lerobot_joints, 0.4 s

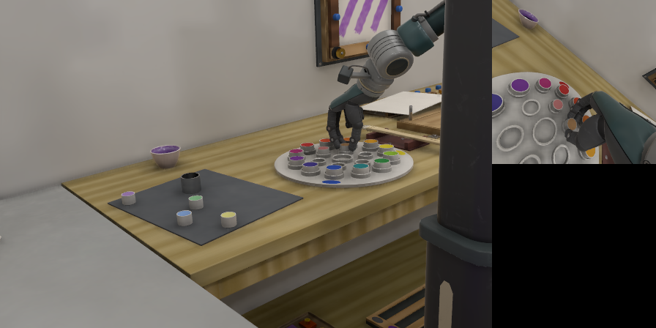R joints 43 54 -89 94 11 -34 73, 487 -208 31, 1 1 -100, 98 18 1, 18, tips 15 31 124, 24 64 125, 6 64 125, -10 43 56, -22 42 51. Torso joints 871. Base. Camera -471 439 372, 87 -37 -31, -41 -91 -7
{"j1.pos": 42.8, "j2.pos": 54.3, "j3.pos": -89.5, "j4.pos": 94.2, "j5.pos": 11.2, "j6.pos": -34.0, "j7.pos": 72.8, "grip.pos": 19, "thumb_x.pos": 14.7, "thumb_y.pos": 30.5, "thumb_z.pos": 124.1, "index_x.pos": 24.4, "index_y.pos": 63.6, "index_z.pos": 125.2, "middle_x.pos": 6.3, "middle_y.pos": 64.2, "middle_z.pos": 124.6, "ring_x.pos": -9.8, "ring_y.pos": 42.6, "ring_z.pos": 55.6, "little_x.pos": -21.6, "little_y.pos": 41.5, "little_z.pos": 50.5, "t1.pos": 871.0, "forward.pos": 0.0, "left.pos": 0.0, "turn_left.pos": 0.0}

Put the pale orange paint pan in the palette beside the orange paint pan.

{"j1.pos": 43.3, "j2.pos": 54.8, "j3.pos": -89.4, "j4.pos": 95.0, "j5.pos": 11.9, "j6.pos": -34.3, "j7.pos": 72.4, "grip.pos": 29, "thumb_x.pos": 14.6, "thumb_y.pos": 26.9, "thumb_z.pos": 124.2, "index_x.pos": 24.5, "index_y.pos": 68.2, "index_z.pos": 125.3, "middle_x.pos": 6.3, "middle_y.pos": 68.9, "middle_z.pos": 124.7, "ring_x.pos": -10.1, "ring_y.pos": 42.5, "ring_z.pos": 55.7, "little_x.pos": -21.2, "little_y.pos": 41.5, "little_z.pos": 50.5, "t1.pos": 871.0, "forward.pos": 0.0, "left.pos": 0.0, "turn_left.pos": 0.0}
